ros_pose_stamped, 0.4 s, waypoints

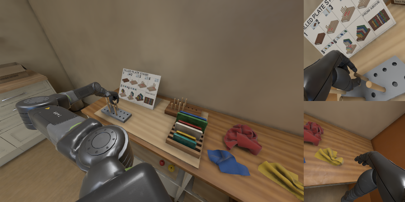R 501 -189 313, 0 0 -100, 100 0 0, 96, tips 15 -12 123, 21 106 124, 4 106 125, -13 107 122, -28 104 102. L 114 791 115, 5 3 -100, -87 -49 -6, 7, tips 15 -31 125, 15 -63 126, 7 -43 74, -10 -40 66, -21 -39 60. Base. Head 60 36. Camera 43 78 612, 40 70 -59, 86 -51 -2
right_pose: {position: {x: 0.5008, y: -0.1887, z: 0.3133}, orientation: {x: -0.707, y: -0.707, z: 0.001, w: 0.000}}
right_gripper: {position: 0.0960}
right_thumb: {thumb_x: 0.0149, thumb_y: -0.0120, thumb_z: 0.1231}
right_index: {index_x: 0.0211, index_y: 0.1056, index_z: 0.1242}
right_middle: {middle_x: 0.0039, middle_y: 0.1063, middle_z: 0.1253}
right_ring: {ring_x: -0.0125, ring_y: 0.1067, ring_z: 0.1216}
right_little: {little_x: -0.0281, little_y: 0.1044, little_z: 0.1022}
left_pose: {position: {x: 0.1136, y: 0.7907, z: 0.1147}, orientation: {x: -0.864, y: 0.502, z: -0.016, w: 0.026}}
left_gripper: {position: 0.0069}
left_thumb: {thumb_x: 0.0150, thumb_y: -0.0311, thumb_z: 0.1247}
left_index: {index_x: 0.0153, index_y: -0.0627, index_z: 0.1258}
left_middle: {middle_x: 0.0065, middle_y: -0.0433, middle_z: 0.0739}
left_ring: {ring_x: -0.0098, ring_y: -0.0399, ring_z: 0.0661}
left_little: {little_x: -0.0211, little_y: -0.0389, little_z: 0.0597}
base: {forward: 0.0000, left: 0.0000, turn_left: 0.000}
head: {pan: 1.041, tilt: 0.625}

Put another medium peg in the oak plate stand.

right_pose: {position: {x: 0.5007, y: -0.1890, z: 0.3132}, orientation: {x: -0.707, y: -0.707, z: 0.001, w: 0.000}}
left_pose: {position: {x: 0.1131, y: 0.7908, z: 0.1119}, orientation: {x: -0.864, y: 0.502, z: -0.015, w: 0.027}}
left_gripper: {position: 0.0000}
left_thumb: {thumb_x: 0.0150, thumb_y: -0.0391, thumb_z: 0.1238}
left_index: {index_x: 0.0165, index_y: -0.0528, index_z: 0.1250}
left_middle: {middle_x: 0.0065, middle_y: -0.0434, middle_z: 0.0741}
left_little: {little_x: -0.0209, little_y: -0.0388, little_z: 0.0596}
base: {forward: -0.0001, left: 0.0002, turn_left: 0.000}
